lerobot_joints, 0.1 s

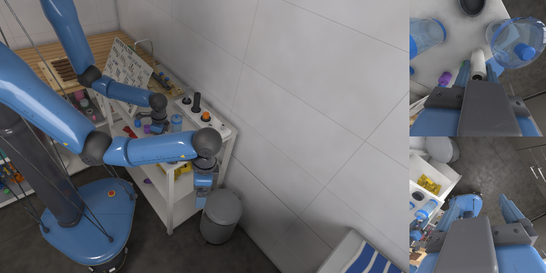R joints 9 30 85 0 -115 -9, 591 -300 270, 0 0 -100, 0 -100 0, 94. L joints -22 3 90 0 -93 6, 428 76 87, 0 0 -100, -27 -96 0, 36. Torso joints 845. Base. Camera 523 -698 931, 10 69 -72, 99 -4 11
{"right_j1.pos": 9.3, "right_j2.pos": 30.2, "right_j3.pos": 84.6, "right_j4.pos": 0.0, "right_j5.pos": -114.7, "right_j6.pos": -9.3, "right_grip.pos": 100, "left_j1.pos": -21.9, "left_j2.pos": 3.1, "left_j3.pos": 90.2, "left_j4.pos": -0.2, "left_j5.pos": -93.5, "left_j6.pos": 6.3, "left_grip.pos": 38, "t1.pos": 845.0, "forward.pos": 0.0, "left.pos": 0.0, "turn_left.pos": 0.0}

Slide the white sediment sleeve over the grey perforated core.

{"right_j1.pos": 9.3, "right_j2.pos": 30.1, "right_j3.pos": 84.6, "right_j4.pos": 0.0, "right_j5.pos": -114.8, "right_j6.pos": -9.3, "right_grip.pos": 100, "left_j1.pos": -21.6, "left_j2.pos": 2.8, "left_j3.pos": 93.7, "left_j4.pos": -0.2, "left_j5.pos": -96.7, "left_j6.pos": 6.5, "left_grip.pos": 26, "t1.pos": 845.0, "forward.pos": 0.1, "left.pos": -0.1, "turn_left.pos": 0.0}
